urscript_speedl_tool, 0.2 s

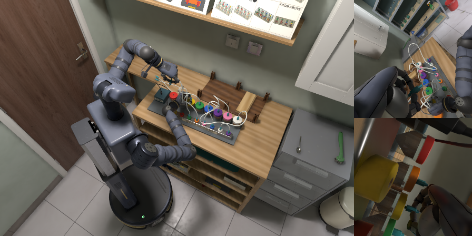R 73 1225 1036, 96 23 18, -16 -10 98, 1, tips 16 35 105, 18 57 108, 7 45 63, -10 43 56, -22 42 51. L -54 920 902, 9 97 24, -94 0 34, 2, tips 19 -34 107, 20 -57 107, 7 -45 63, -10 -44 56, -22 -42 51. Base. Camera 2204, -2 81 58, 100 3 0

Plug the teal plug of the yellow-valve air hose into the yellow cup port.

speedl(in_tool([0.000, 0.000, 0.000, 0.00, 0.00, 0.00]), a=5) # right
rq_move(255) # right
set_thumb([0.000, 0.000, 0.000]) # right
set_index([0.000, 0.000, 0.000]) # right
set_middle([0.000, 0.000, 0.000]) # right
set_ring([0.000, 0.000, 0.000]) # right
set_little([0.000, 0.000, 0.000]) # right
speedl(in_tool([0.000, 0.000, 0.000, 0.00, 0.00, 0.00]), a=5) # left
rq_move(255) # left
set_thumb([0.000, 0.000, 0.000]) # left
set_index([0.000, 0.000, 0.000]) # left
set_middle([0.000, 0.000, 0.000]) # left
set_ring([0.000, 0.000, 0.000]) # left
set_little([0.000, 0.000, 0.000]) # left
set_base([0.000, 0.000, 0.00])
